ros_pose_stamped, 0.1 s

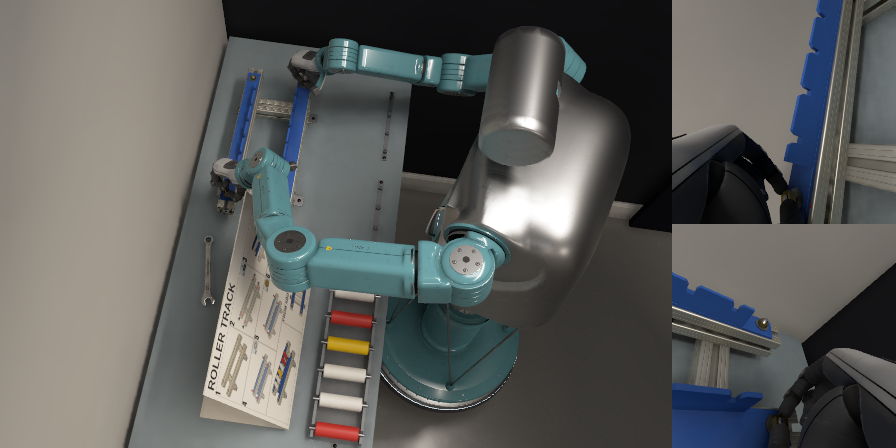R 593 -215 861, 0 1 -100, 94 -33 0, 1, tips 17 34 106, 20 58 108, 6 44 67. L 617 148 864, 9 31 -95, -96 28 0, 2, tips 18 -34 107, 18 -57 108, 7 -44 67. Base. Camera 110 751 2365, 15 -39 -91, -90 -43 4
right_pose: {position: {x: 0.5929, y: -0.2145, z: 0.8613}, orientation: {x: -0.816, y: -0.578, z: -0.003, w: 0.002}}
right_gripper: {position: 0.0013}
right_thumb: {thumb_x: 0.0171, thumb_y: 0.0343, thumb_z: 0.1059}
right_index: {index_x: 0.0196, index_y: 0.0576, index_z: 0.1083}
right_middle: {middle_x: 0.0061, middle_y: 0.0436, middle_z: 0.0668}
left_pose: {position: {x: 0.6167, y: 0.1484, z: 0.8638}, orientation: {x: -0.593, y: 0.788, z: 0.099, w: 0.130}}
left_gripper: {position: 0.0015}
left_thumb: {thumb_x: 0.0185, thumb_y: -0.0341, thumb_z: 0.1065}
left_index: {index_x: 0.0184, index_y: -0.0575, index_z: 0.1076}
left_middle: {middle_x: 0.0066, middle_y: -0.0437, middle_z: 0.0667}
base: {forward: 0.0000, left: 0.0000, turn_left: 0.000}

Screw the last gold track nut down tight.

right_pose: {position: {x: 0.5919, y: -0.2143, z: 0.8603}, orientation: {x: -0.925, y: -0.380, z: 0.001, w: -0.001}}
right_gripper: {position: 0.0006}
right_thumb: {thumb_x: 0.0191, thumb_y: 0.0413, thumb_z: 0.1029}
right_index: {index_x: 0.0201, index_y: 0.0494, index_z: 0.1033}
right_middle: {middle_x: 0.0061, middle_y: 0.0436, middle_z: 0.0638}
left_pose: {position: {x: 0.6173, y: 0.1487, z: 0.8640}, orientation: {x: -0.595, y: 0.787, z: 0.098, w: 0.130}}
left_gripper: {position: 0.0000}
left_thumb: {thumb_x: 0.0185, thumb_y: -0.0430, thumb_z: 0.1015}
left_index: {index_x: 0.0204, index_y: -0.0495, index_z: 0.1036}
left_middle: {middle_x: 0.0066, middle_y: -0.0437, middle_z: 0.0637}
base: {forward: 0.0002, left: 0.0000, turn_left: 0.000}
